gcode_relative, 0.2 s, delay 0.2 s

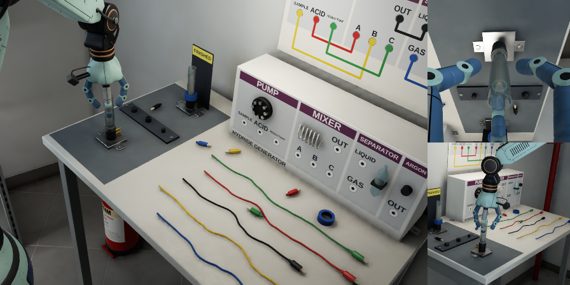R 351 237 980, 3 1 -100, 30 95 2, 48, tips 0 -32 147, 27 16 146, -28 16 147. Base. Camera 19 -720 1641, 47 64 -61, 84 -53 8

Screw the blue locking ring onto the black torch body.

G91 G1 X0.0 Y0.9 Z21.9 A0.1 B0.3 C0.5 S55.9
